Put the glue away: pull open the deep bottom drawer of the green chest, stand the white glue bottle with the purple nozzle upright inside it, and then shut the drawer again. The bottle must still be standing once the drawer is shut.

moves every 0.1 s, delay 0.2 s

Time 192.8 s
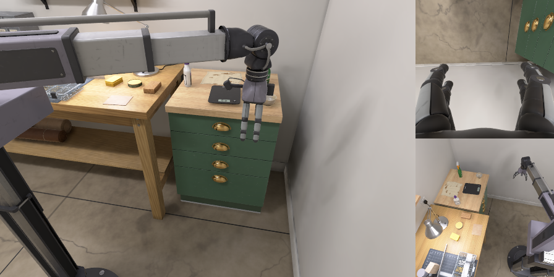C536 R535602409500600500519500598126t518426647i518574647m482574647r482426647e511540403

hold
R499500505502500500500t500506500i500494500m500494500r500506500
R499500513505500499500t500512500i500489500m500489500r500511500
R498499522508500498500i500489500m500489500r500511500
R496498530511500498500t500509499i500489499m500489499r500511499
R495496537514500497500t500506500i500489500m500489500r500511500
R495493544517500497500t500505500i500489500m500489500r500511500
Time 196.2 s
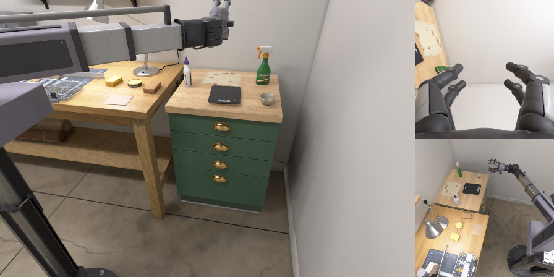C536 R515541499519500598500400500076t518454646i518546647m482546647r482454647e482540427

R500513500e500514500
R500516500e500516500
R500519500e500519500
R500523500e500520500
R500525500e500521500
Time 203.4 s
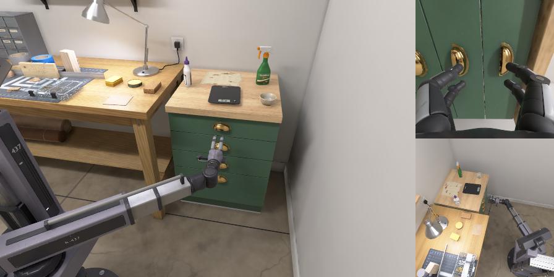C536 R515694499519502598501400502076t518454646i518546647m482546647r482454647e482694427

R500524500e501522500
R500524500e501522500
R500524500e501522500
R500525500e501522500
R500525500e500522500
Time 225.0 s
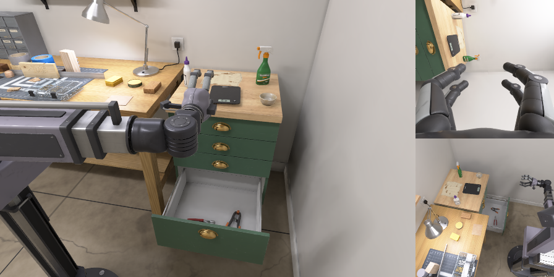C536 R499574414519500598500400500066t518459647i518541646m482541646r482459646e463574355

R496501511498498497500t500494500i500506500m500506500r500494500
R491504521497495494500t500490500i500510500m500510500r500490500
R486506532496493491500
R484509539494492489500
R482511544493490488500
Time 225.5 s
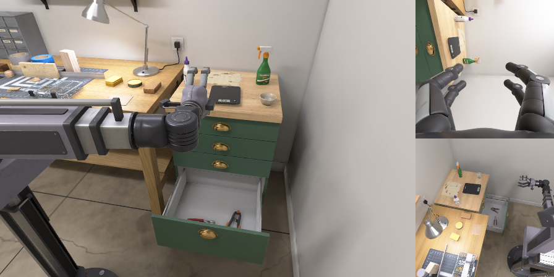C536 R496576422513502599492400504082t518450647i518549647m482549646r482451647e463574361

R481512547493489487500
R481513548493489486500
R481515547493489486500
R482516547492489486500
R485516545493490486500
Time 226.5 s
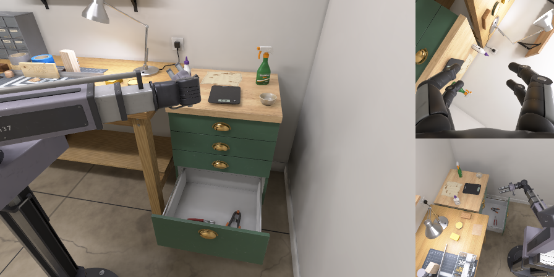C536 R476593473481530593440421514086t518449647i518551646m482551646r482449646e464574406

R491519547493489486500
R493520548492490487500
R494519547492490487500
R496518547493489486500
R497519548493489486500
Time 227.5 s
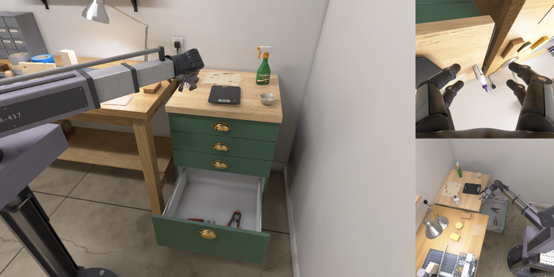C536 R470614526473566570407465497086t518449647i518551646m482551646r482449646e469574466

R505515551494490487500
R507514552493490487500
R508512551494491488500
R508511548495492489500
R507509543495493490500
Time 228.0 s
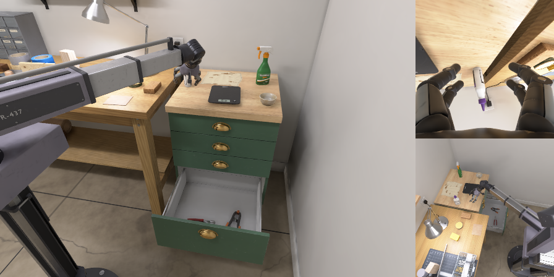C536 R474623554478579557403487481086t518449647i518551646m482551646r482449646e471574500

R506507538496494492500
R505505530497496494500
R504503522497497495500
R503502515498498497500
R502501508
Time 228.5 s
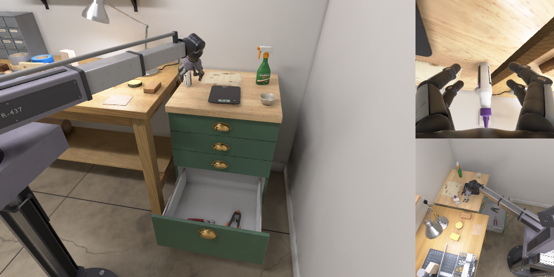C536 R477627573484586549404499472086t518449647i518551646m482551646r482449646e472574523

hold
hold
hold
R497500508t500508500i500495500m500494500r500505500
R493500517
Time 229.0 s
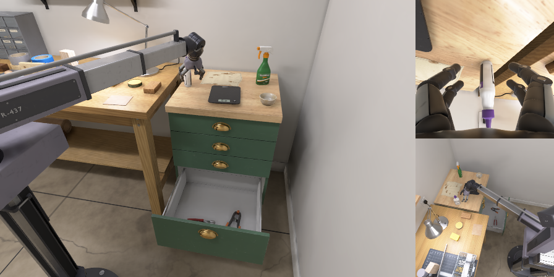C536 R478627575485586548404500471086t518449647i518551646m482551646r482449646e472574525

R491500525t500506500i500494500r500505500
R490500528t500501500i500495500m500495500r500505500
R490500526i500495500m500495500r500505500
R491500523i500495500m500495500r500505500
R494500517t500503500i500495500m500495500r500505500
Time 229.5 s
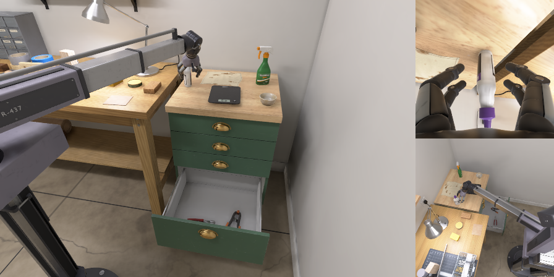C536 R473627588485586548404499471072t518456647i518544646m482544646r482456646e468574537

R496500512t500505500i500495500m500495500r500505500
R498500506i500495500m500495500r500505500
R499500502t500505500i500495500m500495500r500505500
Rt500505500i500495500m500495500r500505500
Rt500505500i500495500m500495500r500505500
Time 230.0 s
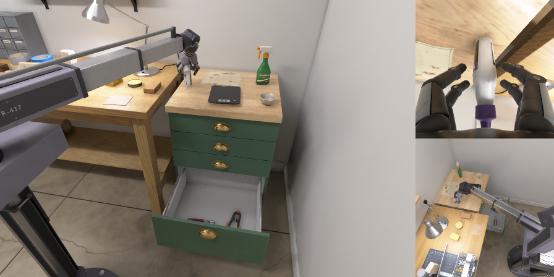C536 R471627593485586548404499471060t518461647i518537646m482537646r482463646e466574543

Rt500505500i500495500m500495500r500505500
Rt500505500i500495500m500495500r500505500
Rt500505500i500495500m500495500r500505500
Rt500505500i500495500m500495500r500505500
Rt500505500i500495500m500495500r500505500
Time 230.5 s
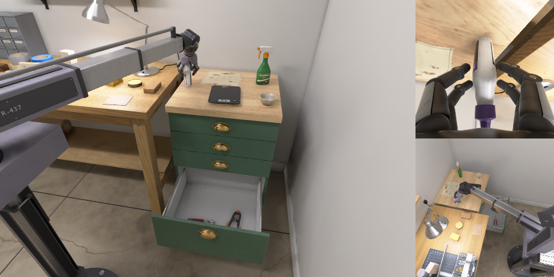C536 R471627593485586548404499471045t518468647i518530646m482530646r482469647e466574542

Rt500505500i500495500m500495500r500505500
Rt500505500i500495500m500495500r500505500
Rt500501500i500500501m500499500r500501500
Rt500504498i500494498m500494498r500506498
Rt500509497i500487496m500488496r500513496
Rt500512496i500482494m500483494r500517494
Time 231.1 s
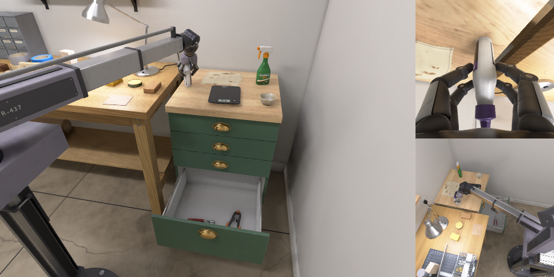C536 R471627593485586548404499471035t518474646i518526647m482525646r482475646e466574542

Rm500484495
Rr500516495
hold
R500499500
R500495500e500495499
R500487499e500487500
R500480499e500481499
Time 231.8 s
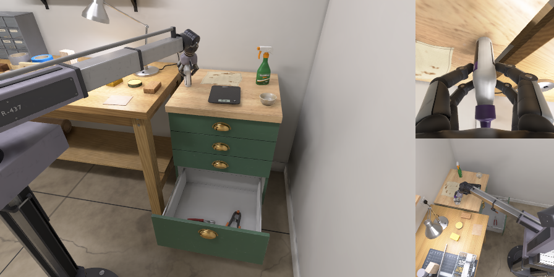C536 R471627593485586548404499471033t519475646i518524646m482523646r482476646e466573542

R500479499e500480499
R500484500e500484500
R500493500
R500499500
hold
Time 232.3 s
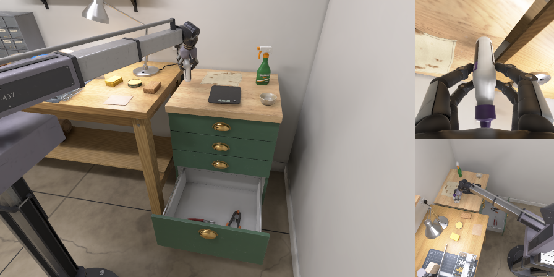C536 R471618593485586548404499471033t519475646i518524646m482523646r482476646e466565542

hold
R500499498
R501499490500503499500
R502499481500506499500
R502499471500509500500
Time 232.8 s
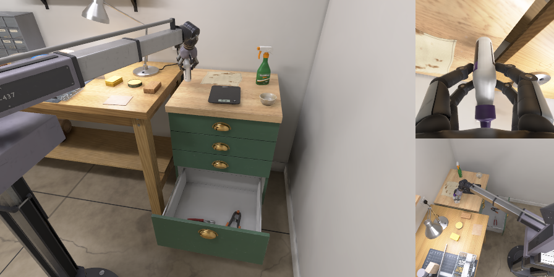C536 R471619592486586549404500473033t519475646i518524646m482523646r482476646e466565541

R502500464500511500500
R503500457500514500500
R504499451500517500500
R505500448500517500500
R504500447500517500500
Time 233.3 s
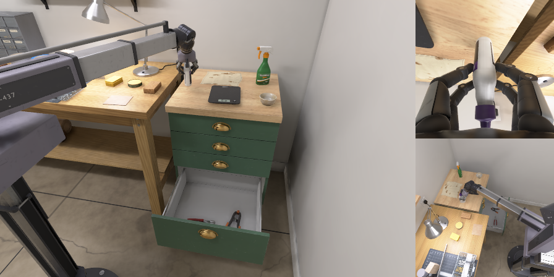C536 R473618571498586551400500496033t519475646i518524646m482523646r482476646e460565519

R504500448500517500500
R505500446500518500500
R505500446500518500500
R504500448500518500500
R504500449500517499500
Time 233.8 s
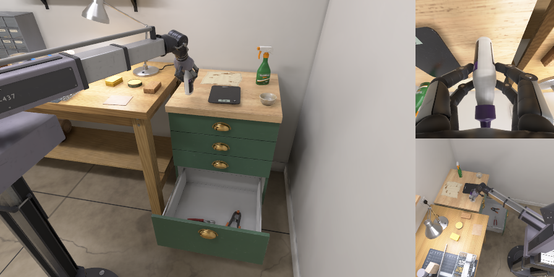C536 R476618542514586549404500529033t519475646i518524646m482523646r482476646e452565492

R504500449499517500500
R504501454499515500500
R504500461500513500500
R503500467500511500500
R502500474500509500500
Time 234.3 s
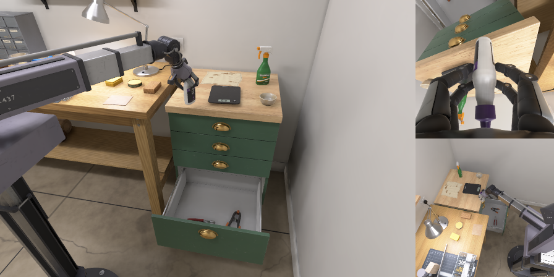C536 R479618515528586542417500556033t519475646i518524646m482523646r482476646e445565470

R502500480500507500500
R501500486500505499500
R500500492
R499500498499501500500
hold
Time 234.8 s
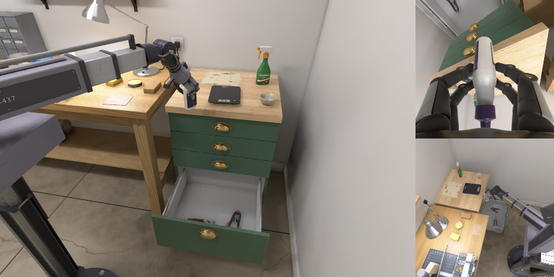C536 R480618505533586539424500565033t519475646i518524646m482523646r482476646e443565463

R500500500
hold
R500501500
R500505500e500506499
R499508500e499509499
R499511500e499512499
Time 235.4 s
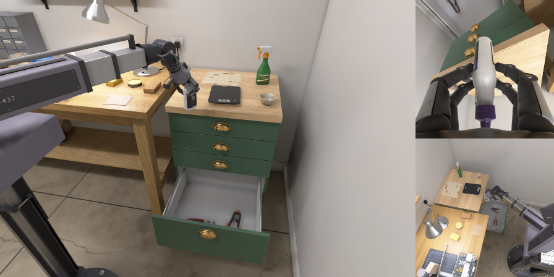C536 R480619505533586538425500566033t519475646i518524646m482523646r482476646e443566463

R500514500e500516499
R500518500e500518499
R500521500e500520499
R500523500e501521500
R500526500e502522501
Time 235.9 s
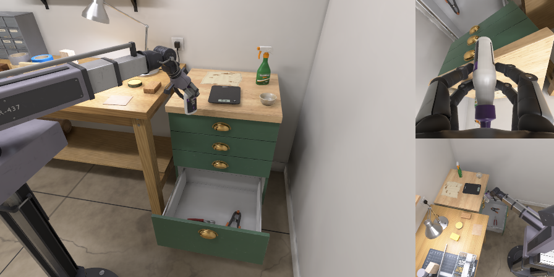C536 R480627505533586538425500566033t519475646i518524646m482523646r482476646e443575464

R500527500e502522501
R499526500e501522500
R499525499e500521500
R500526499e501521500
R500525500e501521500
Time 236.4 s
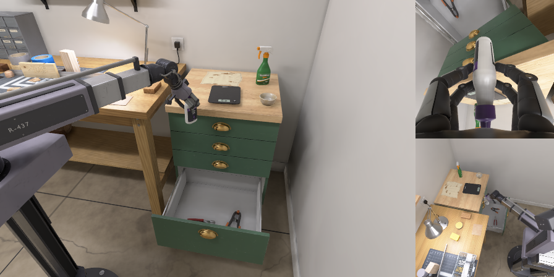C536 R480640506532587537425500566033t519475646i518524646m482523646r482476646e443587464

R500526500e501522500
R499526500e500521500
R500526500e500522500
R500526500e500522499
R500526499e501522499
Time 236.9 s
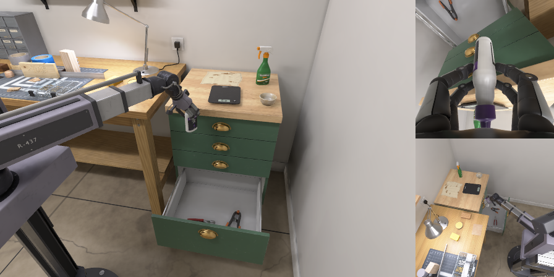C536 R480652505532587537425500566033t519475646i518524646m482523646r482476646e443600464

R499524499e500521499
R499524500e500521499
R500525500e501522500
R500526500e501522501
R500526500e501521500
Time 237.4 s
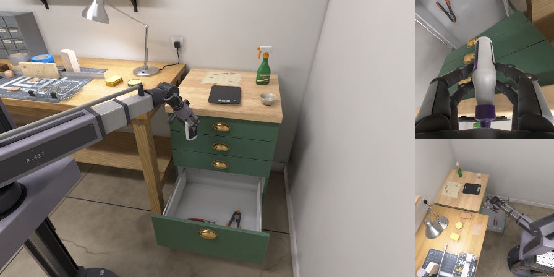C536 R480664505533587537425500566033t519475646i518524646m482523646r482476646e443612464

R500525500e500521500
R500525500e500522499
R499525500e500522499
R500525500e500521500
R500526500e501522499
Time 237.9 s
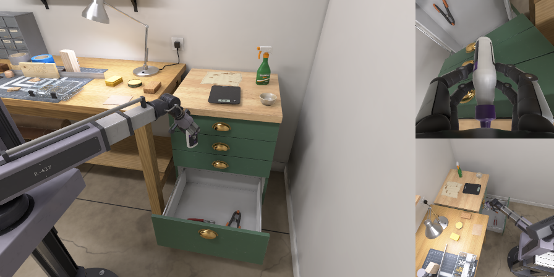C536 R480677505532587537425500566033t519475646i518524646m482523646r482476646e443625464

R500525499e500522499
R499526499e500522500
R500525500e500522500
R500526500e501522500
R500526500e501521500
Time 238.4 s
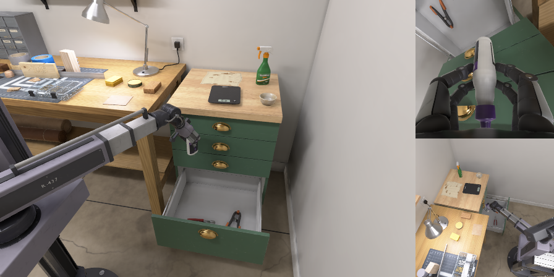C536 R480690505532587537425500566033t519475646i518524646m482523646r482476646e443637464

R500525500t500510497i500483494r500515496e500522500
R500525500e500521500
R499525500e500521500
R499525500e500521499
R500525500e500521499
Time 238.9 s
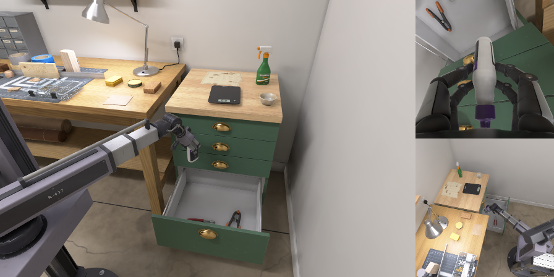C536 R480702505532587537425500566033t519475646i518524646m482523646r482476646e443650464

R500525500e500522499
R500523500e499522498
R500518499e498521496
R500514499e498516497
R500509500e499511498
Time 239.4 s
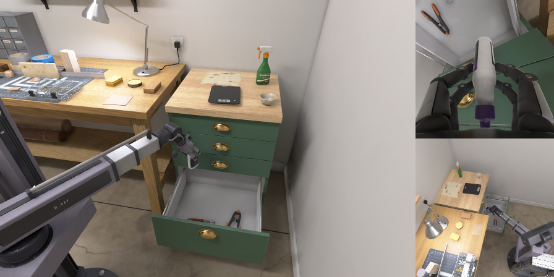C536 R480714506533587538425500566033t519475646i518524646m482523646r482475646e443662464

R500506500e500507499
R500503500e500504499
Re500502499
hold
hold
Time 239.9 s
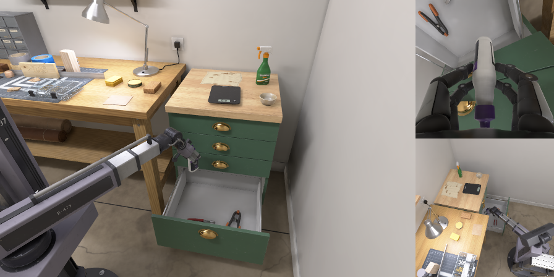C536 R480718505533586538425500566033t519475646i518524646m482523646r482475646e443665463

R499500500
R499502500e499503499
R500506500e500507499
R500510500e500512499
R500514500e500515499
R500518500e500518499
R500521500e501520500
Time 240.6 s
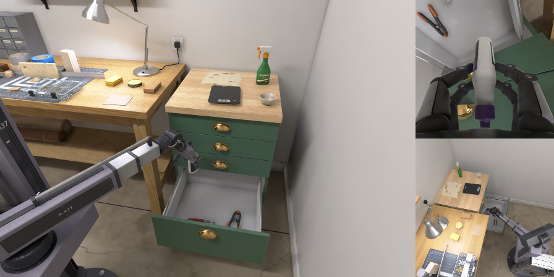C536 R480722505533586538425500566033t519475646i518524646m482523646r482475646e443669464

R500525500e501521500
R500528500e502522502
R500527500e502521501
R499526499e500522500
R499524499e499521499
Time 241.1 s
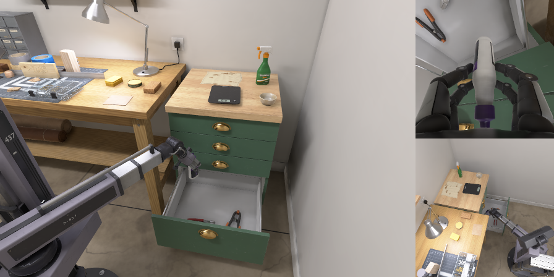C536 R480735506532587537425500566033t519475646i518524646m482523646r482475646e444681464

R500526500e500522500
R500525500e501521500
R500525500e500521500
R500526500e500522499
R500526500e501521500
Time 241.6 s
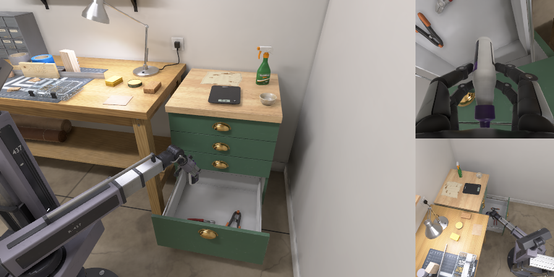C536 R480747505532587537425500566033t519475646i518524646m482523646r482475646e443694464

R499526500e500522499
R499526500e500522499
R500526500e501522499
R500526499e501522499
R500526499e501522499
